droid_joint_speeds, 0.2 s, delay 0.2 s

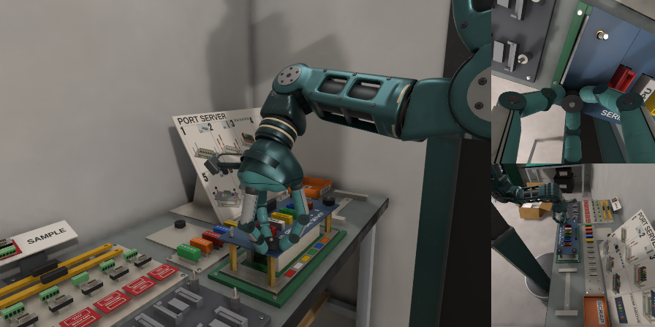R joints 69 -18 118 40 -99 94, 212 -149 89, 0 0 -100, -92 -40 0, 22, tips 0 -20 152, 16 9 151, -17 10 152. Torso joints 813. Base. Camera 415 270 320, -35 -91 -22, -93 37 -3

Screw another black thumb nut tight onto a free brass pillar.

[-0.59, -0.33, 0.20, -0.97, 1.33, 2.08, 0.96, 0.000, -0.032, 0.018, 0.036, 0.022, 0.020, -0.042, 0.023, 0.024, 0.000, 0.000, 0.000, 0.00]
